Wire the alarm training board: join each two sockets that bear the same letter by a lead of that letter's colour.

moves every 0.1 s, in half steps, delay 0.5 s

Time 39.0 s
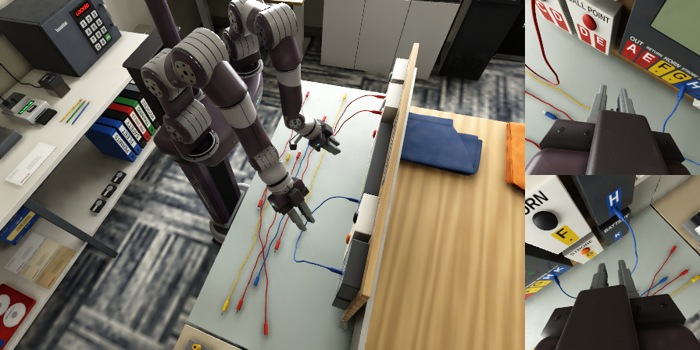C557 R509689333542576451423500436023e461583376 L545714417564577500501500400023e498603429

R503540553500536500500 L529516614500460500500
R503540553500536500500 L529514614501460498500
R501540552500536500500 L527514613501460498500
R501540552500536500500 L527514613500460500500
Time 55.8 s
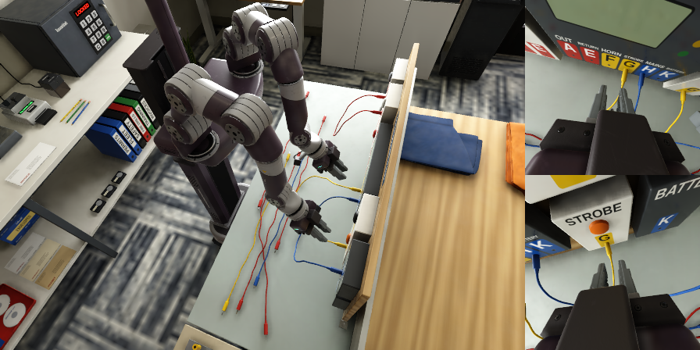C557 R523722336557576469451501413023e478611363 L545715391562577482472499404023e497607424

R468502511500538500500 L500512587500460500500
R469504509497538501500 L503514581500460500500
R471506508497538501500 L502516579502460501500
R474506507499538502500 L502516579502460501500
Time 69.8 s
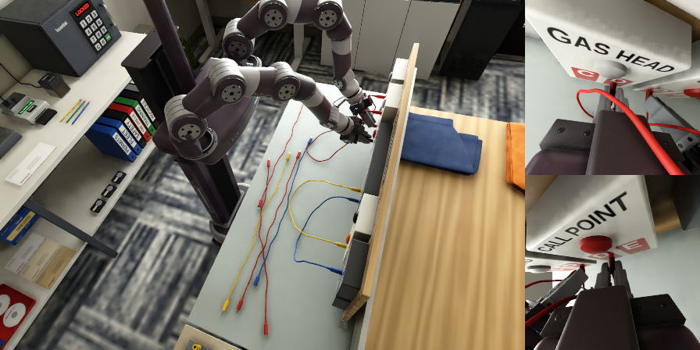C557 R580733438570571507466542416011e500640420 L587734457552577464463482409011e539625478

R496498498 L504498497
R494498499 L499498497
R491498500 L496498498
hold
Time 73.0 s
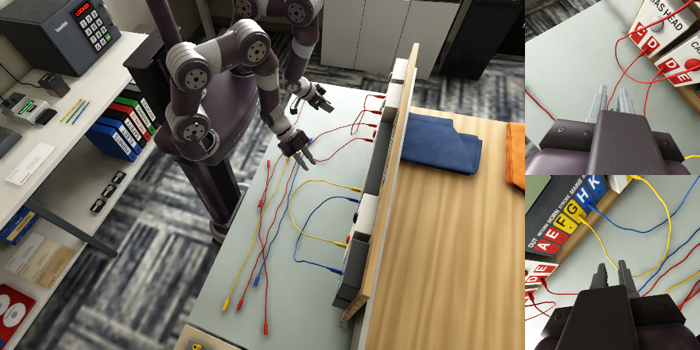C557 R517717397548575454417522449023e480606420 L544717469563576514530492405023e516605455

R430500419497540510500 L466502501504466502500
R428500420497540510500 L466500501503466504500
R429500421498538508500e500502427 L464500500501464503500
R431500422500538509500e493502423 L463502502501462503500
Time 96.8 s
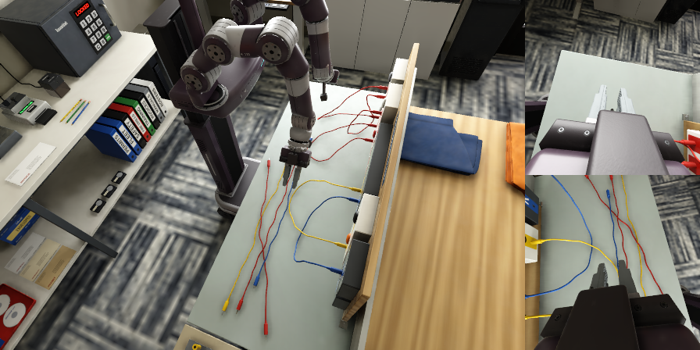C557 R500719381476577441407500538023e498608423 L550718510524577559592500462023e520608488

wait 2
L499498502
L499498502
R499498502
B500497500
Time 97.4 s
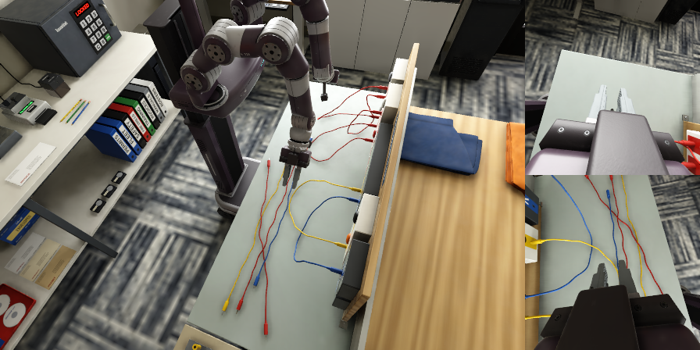C557 R500719381476577441407500537023e498608423 L550718509524577560593500463023e521609488

B499489500
B499477500
B498464501
R494502490501500498500 B498453501
B497445501
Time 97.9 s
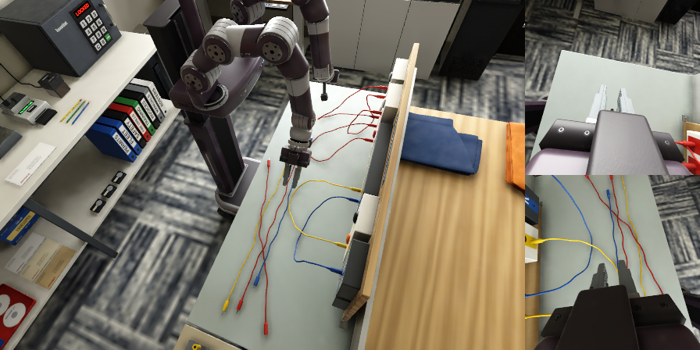C557 R500719381476577441407500537023e498608423 L550718510524577559593500463023e521609488

B497440501
B497437501
B497435501
B497438501
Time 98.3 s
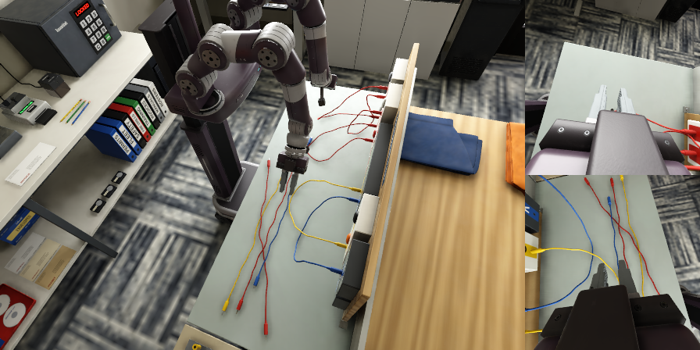C557 R496718372476576440407500537023e494608415 L545719501524577559593500463023e517608480

R497498501 B497442501
B498449500
B498458500
B498470500
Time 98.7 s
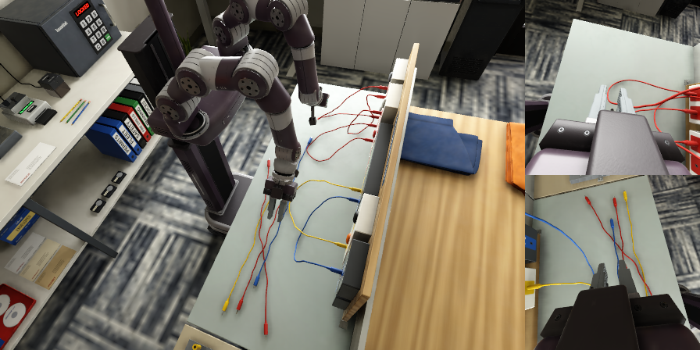C557 R485718348476577440407500537023e484608393 L534718477524577560593500463023e506609458

B499482500
hold
L501500507
hold
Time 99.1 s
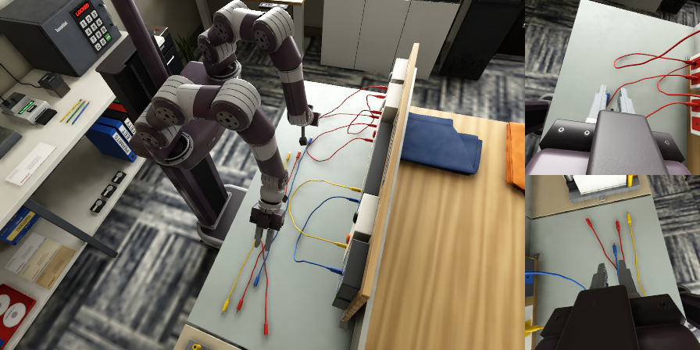C557 R475719326477577441407500537023e473608370 L524718454524576560593500463023e496609436

hold
hold
hold
hold
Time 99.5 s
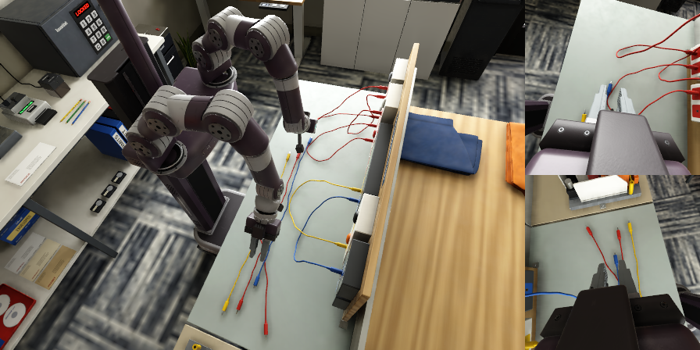C557 R472718320476577440407500537023e470608363 L521718449524577560593500463023e492609428

hold
hold
R496506498 L499506502
R494516495 L499518502
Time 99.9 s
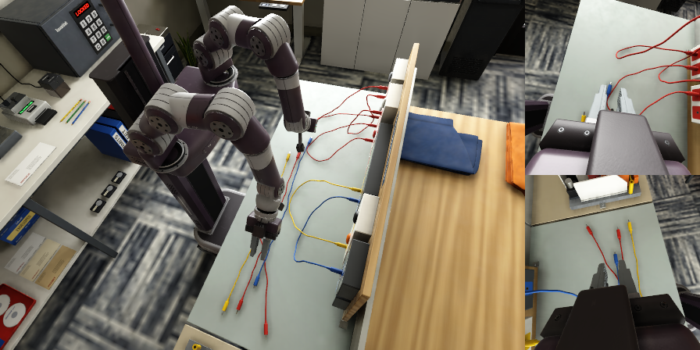C557 R472718321476577440407500537023e470608362 L521718450524577560593500463023e492609428

R491532487 L498534504
R489546481 L500548504
R487554480 L501556507
R490552484 L500554509
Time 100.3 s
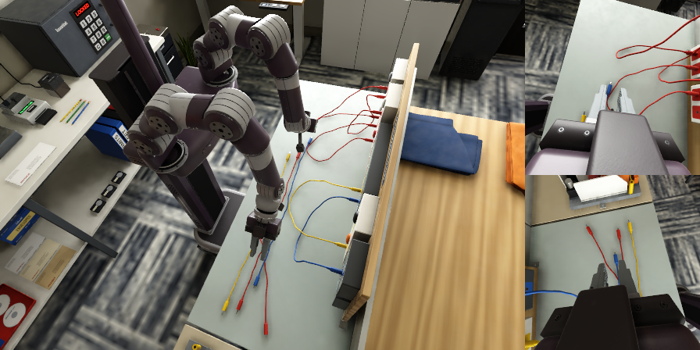C557 R472718321476577440407500537023e470608362 L521718450524577560593500463023e492609428

R491538491 L500540509498502499500
R493524497 L501524507
R496512498 L500512504
R497508501 L498508504
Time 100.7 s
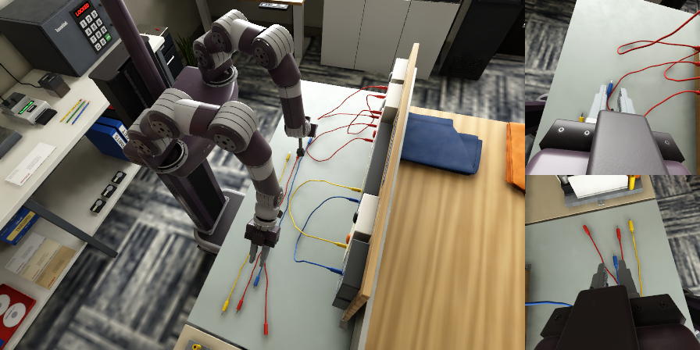C557 R471727317476577440407500537023e471614359 L522727450523577560593500463023e494615426

R500504500 L498504504
L501502503
hold
hold
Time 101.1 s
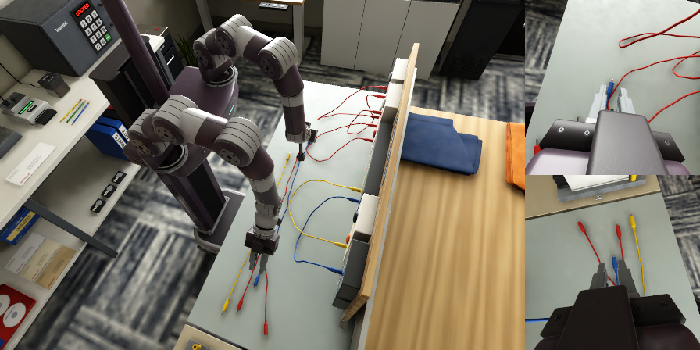C557 R469735315476577440407500537023e472623356 L522735451524577559593500463023e497623426

R496498503
hold
hold
hold
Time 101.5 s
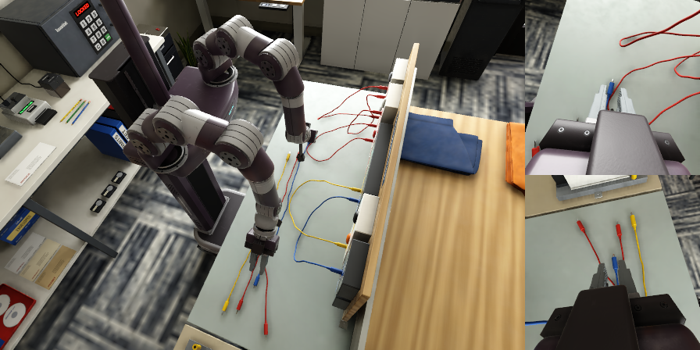C557 R469736315476577440407500537023e472624355 L522736452524577559593500463023e497624426

R498506499 L498508504500502500500
R497514496 L500520509500504500500
R493528492 L502538514500508500500
R490538488 L502550519500510500500
R491544487 L500550518500508500500
R495544488 L497538516
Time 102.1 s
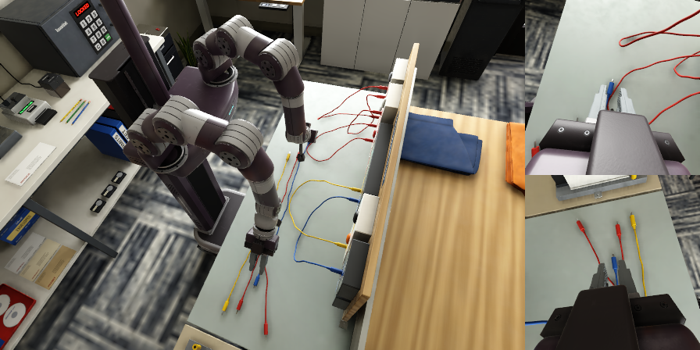C557 R469736315476577440407500537023e472624355 L522736451524577559593500463023e497624426

R497532492 L486522515
R497518496 L477506515498502499500
R498512499 L476498513
R497510501 L479498512
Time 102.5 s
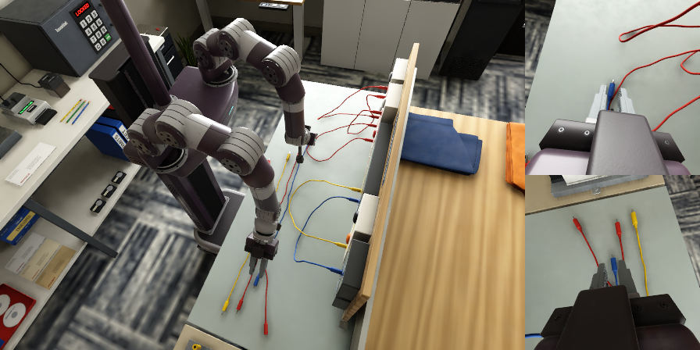C557 R468741313476577440407500537023e472630353 L523743454527577558591500458023e499631426

R499506502 L491500505
R499506502 L503502499
L505504498
L503508499
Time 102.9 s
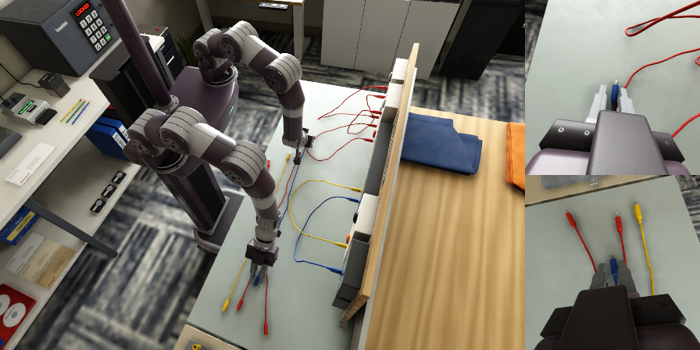C557 R468749310476576440407500537023e472637351 L521749457528577558590500456023e499636427

L500508500
L500510500500500500500
R499506502502498501500
hold
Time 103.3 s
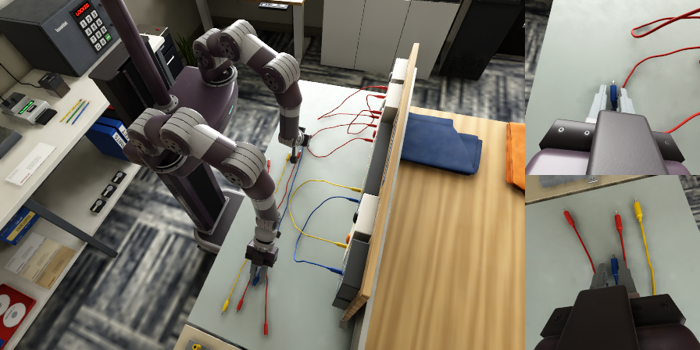C557 R467750310476576440407500537023e472639351 L519749458528577557590500456023e498636427

hold
hold
L502502501
L502496501
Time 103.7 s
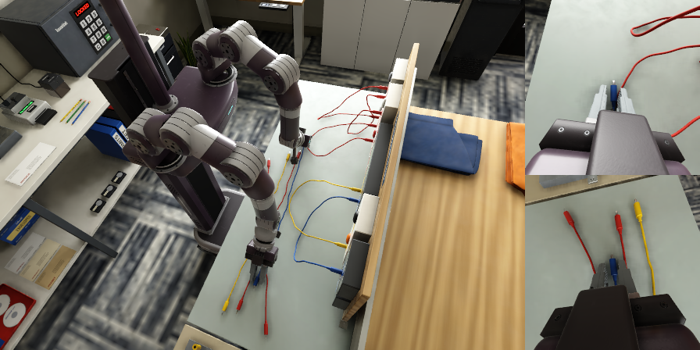C557 R467750310476576440407501537023e472639351 L519750458529576558590499456023e498638426

L500492500
L500490500
hold
hold
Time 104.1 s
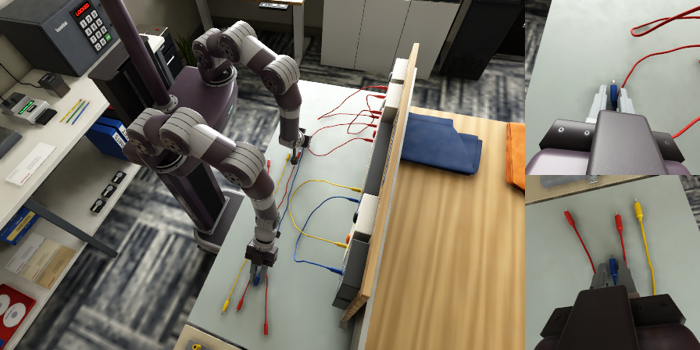C557 R467750310477576439407501537023e472639351 L519750458529576558590499456023e498638426

hold
hold
hold
hold
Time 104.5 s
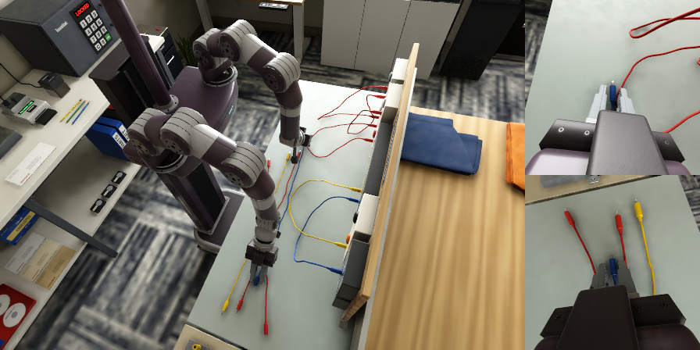C557 R468750310476576439407500537022e472639351 L519748458528577557590500456023e498636427

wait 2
L495498502
L491498505
L486500506
L482500509
L485500508
L488500505
hold
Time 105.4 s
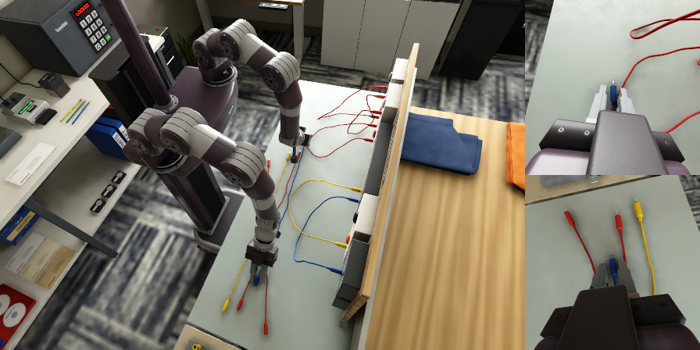C557 R468750310476576439407500537022e472639351 L519748458528577557590500456023e498636427

L500502500
L503508499
L503512499
L500510500
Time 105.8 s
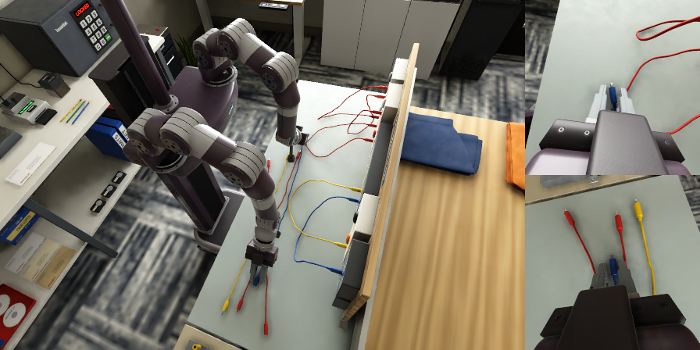C557 R468750310476576439407500537023e472639351 L516748459528577557590500456023e497635426

L500506500
hold
hold
hold
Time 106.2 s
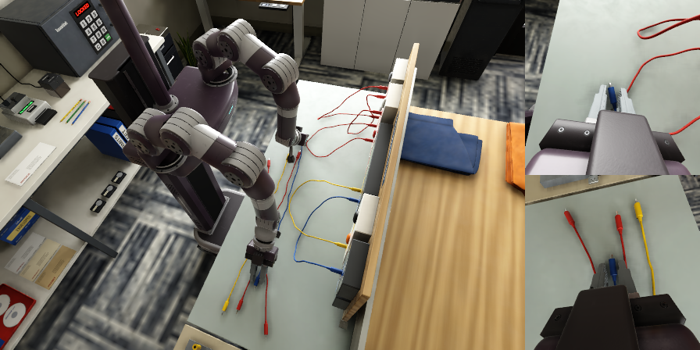C557 R468750310476576439407500537023e472639351 L516749459528577558590500456023e497636426

L497502501
L498498499
L495498496
L494498490
L495500493
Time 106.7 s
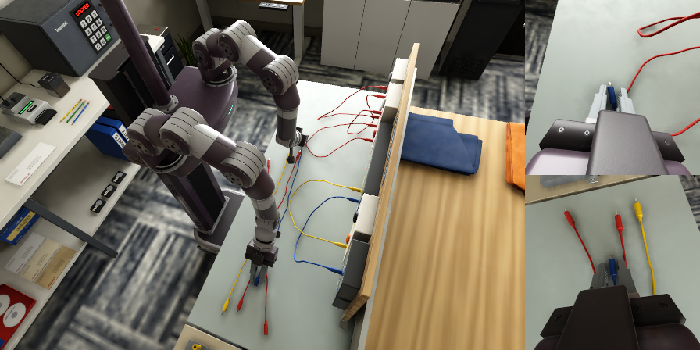C557 R468750310476576439407500537023e472639351 L516750459528577558590500456023e498638426

L498504499
hold
hold
hold
R499506502502500501477 L499504502500500500477
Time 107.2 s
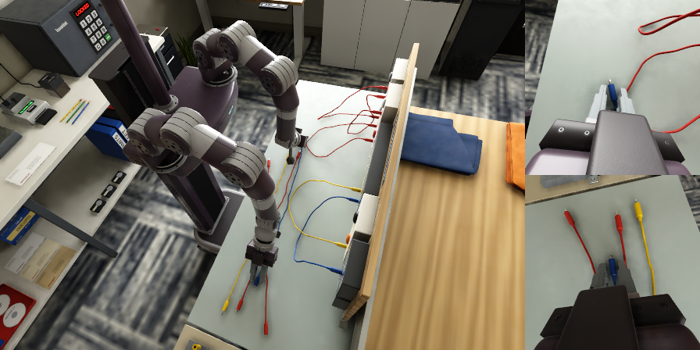C557 R468750310476576439407500537023e472639351 L515750458528577557590500456023e497637425

hold
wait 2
R496502505 L502500501
R495494506503500499500 L501490498
R498476508502498496500 L501472494499502497500
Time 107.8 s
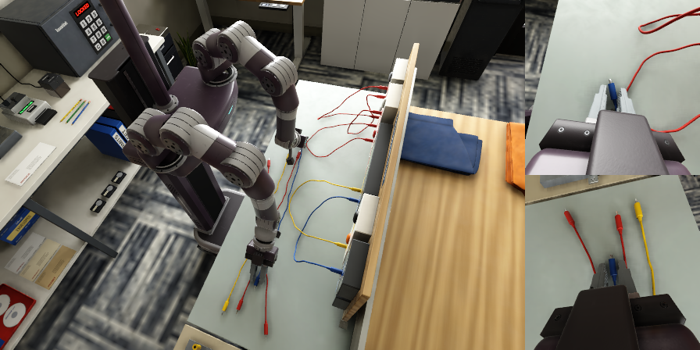C557 R468750310476576439407500537021e472639351 L515750458528577558590500456019e497638425

R505450509499494493500 L497452488499504497500
R512442508495484491500 L495444473499510497500
R520450505495474491500 L499446453499522497500
R525462503498468490500 L502454436499532497500
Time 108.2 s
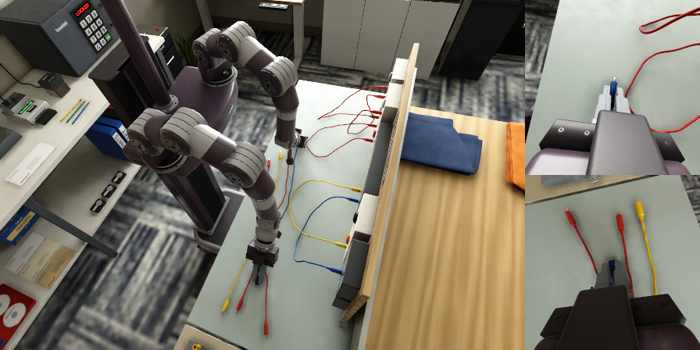C557 R468750310477576439407501537011e473639351 L515750458528577558590500456011e496638425

R529472501500464491500 L505462431497536496500
R530478499500462491500 L507468430497538496500
R527480500501462489500 L507470430497538496500
R526480502501464489500 L505472431496538498500
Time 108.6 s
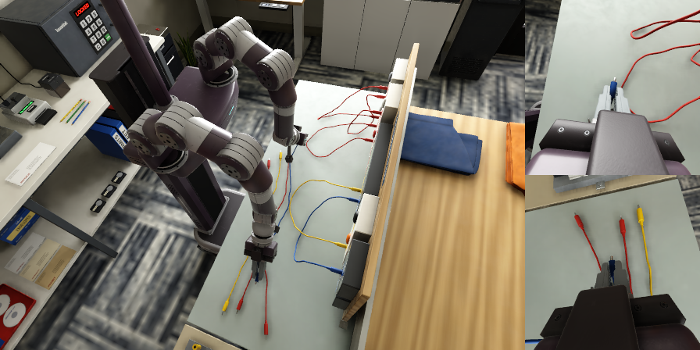C557 R469742312483577438405505531011e471630353 L515742454531577556588498453011e493629423

R526478502501464489500 L505470431496536498500
R528478502503462490500 L505470431496536498500
R528478502503462490500 L507470430496538498500
R528480502502462492500 L507470430496538498500
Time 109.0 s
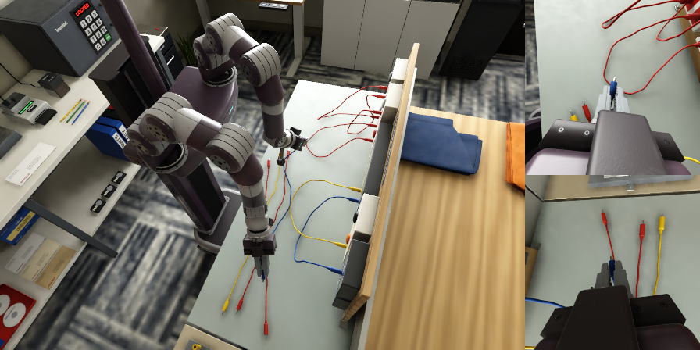C557 R475736311504576435401511506011e467624353 L516733440546576545573496432011e484621418

R528478502504462491500 L505470429495538497500
R528480502504462491500 L503470430495538497500
R528480502504462491500 L503468430496538500500
R530482501506462492500 L505470429496538500500
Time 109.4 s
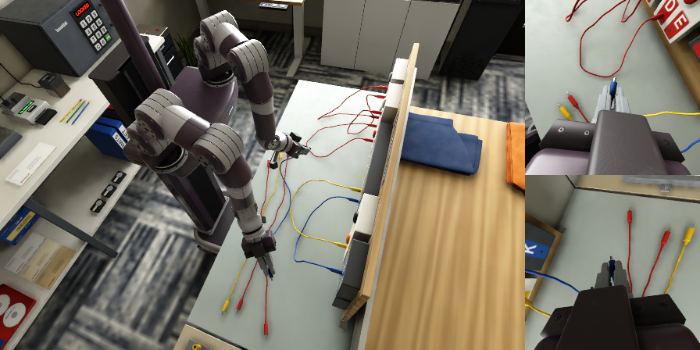C557 R480731311527575440404518480011e461620349 L517727425558576529552493415011e478615416

R530482501506462492500 L508472428496538500500
R532486502506462492500 L512478426496538500500
R535490501506462492500 L515484423494536499500
R538496499508462493500 L522498417494536499500
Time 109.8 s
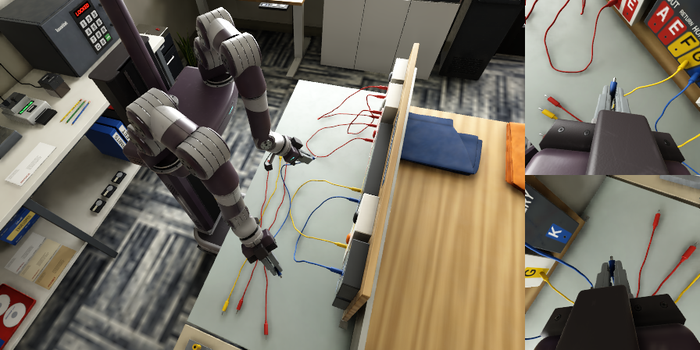C557 R486727311546574452414524455011e454616344 L519721409564576510526490404011e473610416

R541504498510462494500 L534512412495536502500
R549518495510464494500 L544526410495534502500
R560534491512466493500 L547534416495528502500
R563540489512472495500 L549534431495522502500
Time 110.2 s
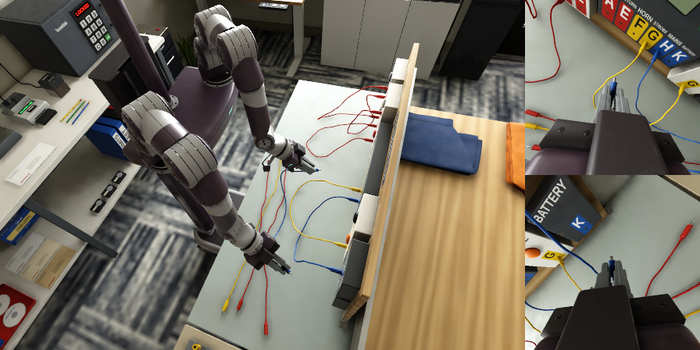C557 R493724311561573469431530435011e449615338 L521715393564576490499488401011e473606418

R560534487506480496500 L550526448496514500500
R550522489501488498500 L542514469498508499500
R535508492 L529506485
R521500494 L518502495
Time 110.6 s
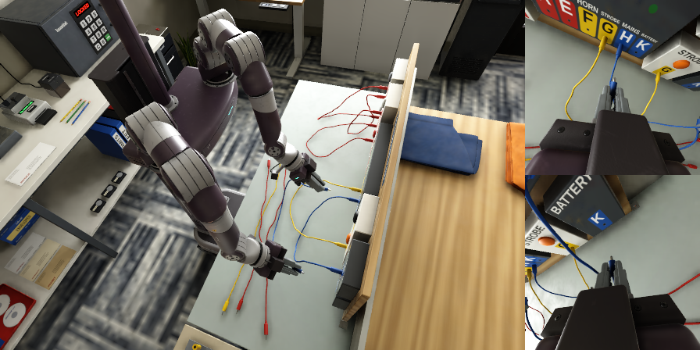C557 R502725310569571491452537421011e449619332 L528718375559576472474485405011e477612416

R511498496 L512500499
R507500499 L506498501
R504498500 L504500502
hold
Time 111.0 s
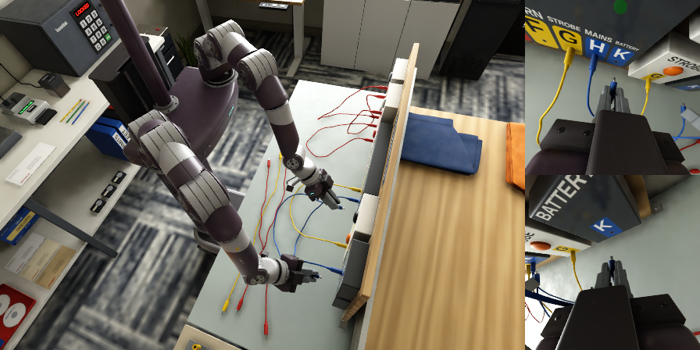C557 R514733306571570506466543416011e453631327 L538724362555575464463483409011e484622414

R502496501 L499498502
hold
L498498504
hold
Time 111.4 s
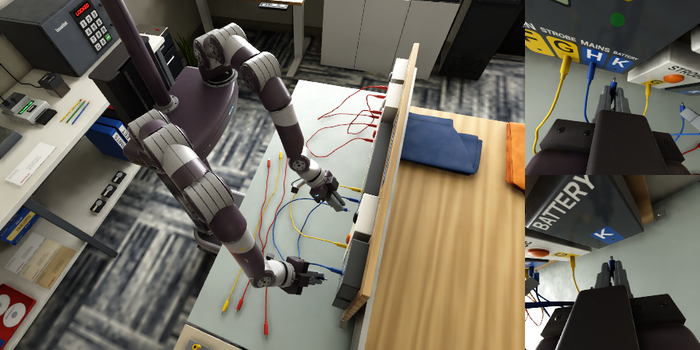C557 R518733305571570506466542416011e455633328 L541724361555575464463483409011e485624414

R498498504
hold
hold
hold
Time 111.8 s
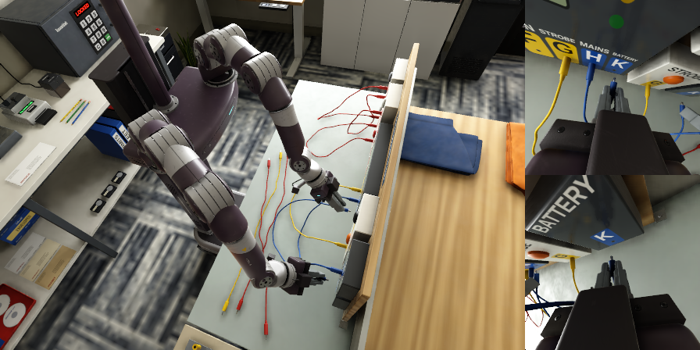C557 R518733305572570506466542416011e455633328 L541724361555575464463483409011e486624414

L497496505
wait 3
R501498498 L505500503
R505498494 L511500501
R509498486 L513500500
R511498486 L515498496
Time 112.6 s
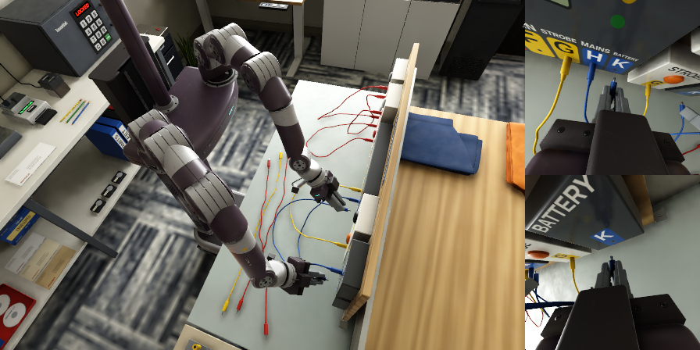C557 R518733305572570506466542416011e455633328 L541724361555575464463483409011e486624414

R512498488 L515496496
R512498493 L515496496
R513496495 L514498498
R514496498 L514498498498500499500
R514500498 L512496497
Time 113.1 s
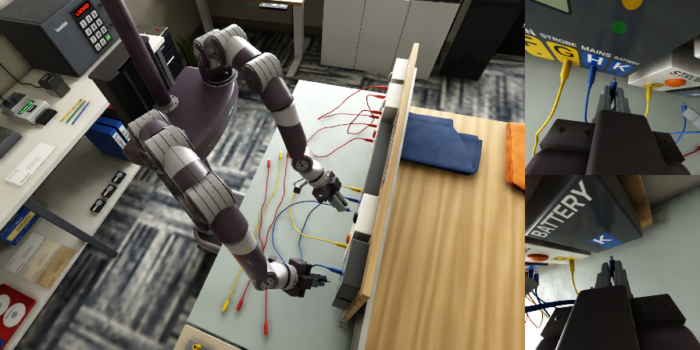C557 R519733303572570506466542416011e455634327 L543724361555575464463483409011e487625414

R512500497
hold
hold
hold
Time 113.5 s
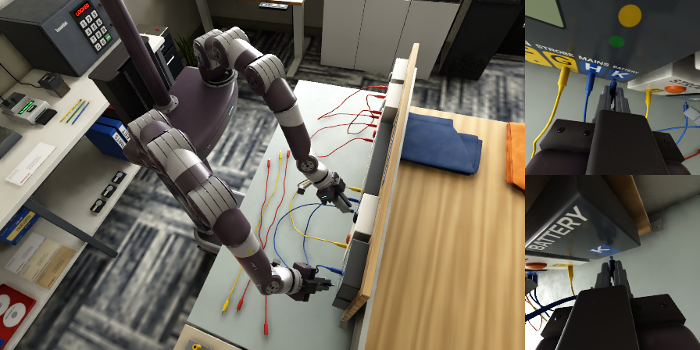C557 R522733300572569506466542416011e456636327 L546724359554576464463483409011e488626414

R511498496 L521496494
R519500494 L529496492
R524500492 L534496490
R527502491 L535496488
